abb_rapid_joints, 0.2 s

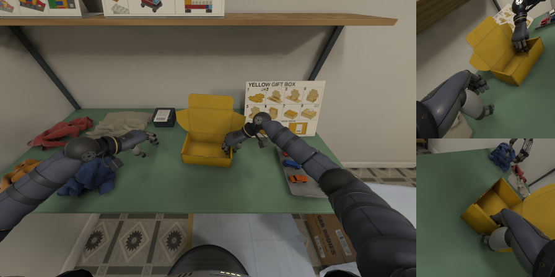R joints 53 30 -54 76 87 -75 -62, 570 -116 23, 5 0 -100, -4 100 0, 3, tips 16 43 122, 21 62 125, 4 60 125, -12 58 121, -28 59 109. L joints 13 63 -16 124 64 -47 4, 500 237 132, 27 -19 -94, -77 54 -34, 36, tips 15 -21 124, 21 -73 126, 4 -72 125, -12 -73 121, -28 -75 110. Torso joints 661. Base. Head 0 46. Camera 131 0 575, 70 0 -72, 0 -100 0
T_ROB_R: MoveAbsJ [53.5,30.4,-53.7,76.1,86.5,-74.7,-62.2], vmax, fine, tool0;
T_ROB_R: g_MoveTo 3.0;
T_ROB_R: Set_thumb [16.4,43.2,122.2];
T_ROB_R: Set_index [20.6,62.2,125.0];
T_ROB_R: Set_middle [4.1,60.2,124.8];
T_ROB_R: Set_ring [-12.5,58.4,120.9];
T_ROB_R: Set_little [-27.5,59.1,108.9];
T_ROB_L: MoveAbsJ [13.2,62.9,-15.9,124.0,63.5,-47.0,4.3], vmax, fine, tool0;
T_ROB_L: g_MoveTo 36.5;
T_ROB_L: Set_thumb [14.7,-21.0,123.8];
T_ROB_L: Set_index [21.0,-72.6,125.5];
T_ROB_L: Set_middle [4.0,-72.3,125.2];
T_ROB_L: Set_ring [-12.4,-72.9,121.3];
T_ROB_L: Set_little [-27.9,-75.1,109.7];
Set_torso [660.8];
Set_base [0.0,0.0,0.0];
Set_head [0.1,45.8];

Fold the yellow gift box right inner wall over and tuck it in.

T_ROB_R: MoveAbsJ [53.5,30.4,-53.7,76.2,86.5,-74.7,-62.2], vmax, fine, tool0;
T_ROB_R: g_MoveTo 0.0;
T_ROB_R: Set_thumb [15.4,54.2,117.2];
T_ROB_R: Set_index [20.6,54.2,122.0];
T_ROB_R: Set_middle [4.1,56.2,122.7];
T_ROB_R: Set_ring [-12.5,57.4,120.9];
T_ROB_L: g_MoveTo 36.1;
T_ROB_L: Set_thumb [14.7,-20.9,123.8];
T_ROB_L: Set_index [20.4,-72.1,125.5];
T_ROB_L: Set_middle [4.0,-72.4,125.2];
T_ROB_L: Set_ring [-12.4,-72.6,122.1];
T_ROB_L: Set_little [-27.9,-75.2,109.7];
